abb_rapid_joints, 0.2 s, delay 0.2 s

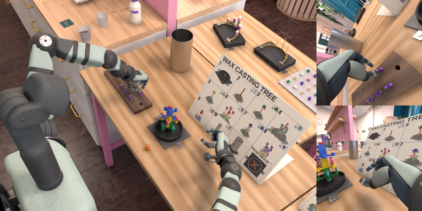R joints 75 30 90 70 7 -24 -53, 618 21 76, -16 84 -52, 86 37 34, 16, tips 13 19 104, 13 59 105, 6 37 62, -9 34 55. L joints 142 53 23 106 39 10 -45, 536 377 67, 0 11 -99, -100 -7 -1, 6, tips 13 -26 104, 13 -53 105, 5 -36 63, -8 -34 56. Torso joints 683. Base. Camera 65 -477 1093, 36 54 -76, 84 -54 1
T_ROB_R: MoveAbsJ [75.3,29.9,90.2,70.0,6.6,-23.8,-53.2], vmax, fine, tool0;
T_ROB_R: g_MoveTo 16.0;
T_ROB_R: Set_thumb [12.6,19.4,104.2];
T_ROB_R: Set_index [12.8,59.3,105.3];
T_ROB_R: Set_middle [5.6,36.8,62.0];
T_ROB_R: Set_ring [-8.7,33.9,55.0];
T_ROB_L: MoveAbsJ [141.5,52.6,22.7,105.7,38.8,9.8,-44.8], vmax, fine, tool0;
T_ROB_L: g_MoveTo 6.2;
T_ROB_L: Set_thumb [12.8,-25.7,104.1];
T_ROB_L: Set_index [12.9,-52.7,105.2];
T_ROB_L: Set_middle [5.2,-36.4,62.5];
T_ROB_L: Set_ring [-8.1,-33.7,55.9];
Set_torso [682.6];
Set_base [0.0,0.0,0.0];

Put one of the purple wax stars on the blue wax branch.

T_ROB_R: g_MoveTo 15.7;
T_ROB_R: Set_thumb [12.7,19.3,104.2];
T_ROB_R: Set_index [12.7,59.2,105.3];
T_ROB_R: Set_middle [5.6,36.9,62.1];
T_ROB_R: Set_ring [-8.7,33.8,54.6];
T_ROB_L: MoveAbsJ [138.3,52.8,22.3,105.2,35.8,11.3,-45.8], vmax, fine, tool0;
T_ROB_L: g_MoveTo 6.4;
T_ROB_L: Set_thumb [12.9,-25.7,104.1];
T_ROB_L: Set_index [12.7,-52.8,105.2];
T_ROB_L: Set_middle [5.1,-36.4,62.9];
T_ROB_L: Set_ring [-8.1,-33.7,56.2];
Set_base [0.1,0.1,0.0];
